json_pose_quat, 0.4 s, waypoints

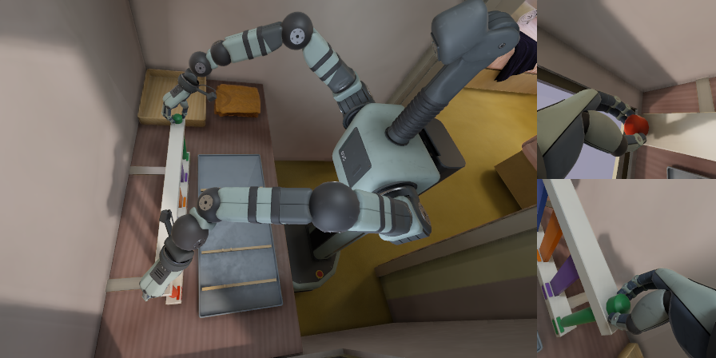R 660 -245 1055, 0 1 -100, 91 41 0, 24, tips 12 21 104, 20 57 105, 6 58 105, -8 35 48. L 665 283 1057, -1 1 -100, -72 -69 0, 25, tips 14 -20 104, 19 -58 105, 5 -56 105, -8 -35 47. Base. Camera 545 391 1727, -22 -49 -84, -98 11 19
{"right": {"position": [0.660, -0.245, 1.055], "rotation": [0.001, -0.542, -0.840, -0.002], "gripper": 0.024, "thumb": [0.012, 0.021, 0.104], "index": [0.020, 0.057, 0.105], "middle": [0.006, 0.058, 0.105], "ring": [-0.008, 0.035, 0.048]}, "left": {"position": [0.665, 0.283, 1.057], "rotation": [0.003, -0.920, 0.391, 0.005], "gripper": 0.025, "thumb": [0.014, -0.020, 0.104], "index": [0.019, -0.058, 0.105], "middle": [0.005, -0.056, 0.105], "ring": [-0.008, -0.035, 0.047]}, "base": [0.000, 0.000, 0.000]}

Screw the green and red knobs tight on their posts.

{"right": {"position": [0.659, -0.244, 1.055], "rotation": [0.002, -0.859, -0.513, 0.000], "gripper": 0.009, "thumb": [0.016, 0.041, 0.098], "index": [0.019, 0.047, 0.102], "middle": [0.005, 0.047, 0.101], "ring": [-0.008, 0.036, 0.047]}, "left": {"position": [0.664, 0.283, 1.056], "rotation": [-0.001, -0.651, 0.759, 0.001], "gripper": 0.009, "thumb": [0.015, -0.039, 0.098], "index": [0.018, -0.047, 0.102], "middle": [0.004, -0.046, 0.101], "ring": [-0.008, -0.036, 0.046]}}
